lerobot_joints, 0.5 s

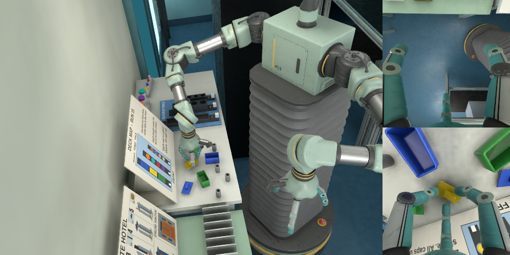R joints 77 31 -109 95 97 -78 90, 480 -159 35, 0 -1 -100, 100 2 0, 35, tips 0 -25 147, 23 13 147, -23 13 147. L joints 84 65 -75 105 -133 124 -93, 455 383 270, 0 0 -100, 0 -100 0, 142, tips 0 82 147, 71 -41 147, -71 -41 147. Torso joints 511. Base. Camera 962 723 1136, -36 -64 -67, -81 57 -11
{"right_j1.pos": 77.3, "right_j2.pos": 31.3, "right_j3.pos": -109.0, "right_j4.pos": 95.1, "right_j5.pos": 97.4, "right_j6.pos": -78.1, "right_j7.pos": 89.7, "right_grip.pos": 25, "right_thumb_x.pos": 0.0, "right_thumb_y.pos": -24.5, "right_thumb_z.pos": 146.8, "right_index_x.pos": 22.8, "right_index_y.pos": 13.2, "right_index_z.pos": 146.8, "right_middle_x.pos": -22.7, "right_middle_y.pos": 12.9, "right_middle_z.pos": 146.9, "left_j1.pos": 83.5, "left_j2.pos": 64.9, "left_j3.pos": -74.8, "left_j4.pos": 105.3, "left_j5.pos": -133.3, "left_j6.pos": 123.7, "left_j7.pos": -93.0, "left_grip.pos": 100, "left_thumb_x.pos": 0.0, "left_thumb_y.pos": 82.0, "left_thumb_z.pos": 146.6, "left_index_x.pos": 71.1, "left_index_y.pos": -41.0, "left_index_z.pos": 146.5, "left_middle_x.pos": -71.1, "left_middle_y.pos": -41.1, "left_middle_z.pos": 146.5, "t1.pos": 510.6, "forward.pos": 0.0, "left.pos": 0.0, "turn_left.pos": 0.0}

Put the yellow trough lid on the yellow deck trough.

{"right_j1.pos": 76.0, "right_j2.pos": 31.3, "right_j3.pos": -108.9, "right_j4.pos": 94.5, "right_j5.pos": 95.7, "right_j6.pos": -77.0, "right_j7.pos": 89.4, "right_grip.pos": 16, "right_thumb_x.pos": 0.0, "right_thumb_y.pos": -18.5, "right_thumb_z.pos": 146.1, "right_index_x.pos": 15.2, "right_index_y.pos": 8.5, "right_index_z.pos": 146.2, "right_middle_x.pos": -15.5, "right_middle_y.pos": 9.6, "right_middle_z.pos": 146.2, "left_j1.pos": 83.5, "left_j2.pos": 64.9, "left_j3.pos": -74.8, "left_j4.pos": 105.3, "left_j5.pos": -133.3, "left_j6.pos": 123.7, "left_j7.pos": -93.0, "left_grip.pos": 100, "left_thumb_x.pos": 0.0, "left_thumb_y.pos": 82.0, "left_thumb_z.pos": 146.6, "left_index_x.pos": 71.1, "left_index_y.pos": -41.0, "left_index_z.pos": 146.5, "left_middle_x.pos": -71.1, "left_middle_y.pos": -41.1, "left_middle_z.pos": 146.5, "t1.pos": 510.6, "forward.pos": -0.1, "left.pos": 0.2, "turn_left.pos": 0.0}
